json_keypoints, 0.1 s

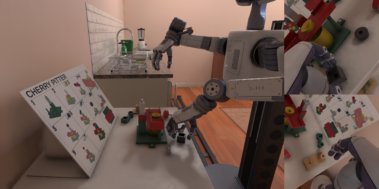R 478 -2 233, 0 0 -100, 82 58 0, 62, tips 15 8 125, 24 85 126, 6 86 125, -10 40 66, -21 39 59. L 432 310 26, 0 0 -100, -94 33 0, 40, tips 15 -20 124, 24 -75 125, 6 -75 125, -10 -40 66, -21 -39 59. Camera 571 909 402, 2 -94 -33, -100 -1 -1
{"right": {"points": [478.0, -1.8, 353.0, 444.1, -25.3, 233.0, 511.3, 22.2, 232.9], "thumb": [15.2, 8.2, 124.7], "index": [23.8, 85.2, 125.6], "middle": [5.9, 85.7, 125.2], "ring": [-9.8, 39.7, 65.8], "little": [-21.1, 39.0, 59.3]}, "left": {"points": [431.5, 310.2, 146.0, 403.7, 319.9, 25.9, 460.4, 299.9, 26.2], "thumb": [14.9, -19.8, 123.9], "index": [23.6, -75.2, 125.2], "middle": [6.4, -74.6, 124.8], "ring": [-9.6, -39.7, 65.8], "little": [-21.1, -38.7, 59.4]}}

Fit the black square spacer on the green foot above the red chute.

{"right": {"points": [478.1, -1.9, 352.9, 444.2, -25.3, 233.0, 511.3, 22.1, 232.9], "thumb": [15.3, 7.7, 124.7], "index": [23.8, 85.1, 125.6], "middle": [5.9, 85.5, 125.3], "ring": [-9.9, 39.7, 65.2], "little": [-21.6, 39.0, 59.5]}, "left": {"points": [431.4, 310.2, 146.2, 405.3, 319.2, 26.1, 458.4, 300.5, 26.3], "thumb": [15.0, -23.6, 124.4], "index": [23.6, -70.3, 125.2], "middle": [6.4, -70.8, 124.9], "ring": [-9.7, -39.5, 65.8], "little": [-20.9, -38.5, 59.5]}}
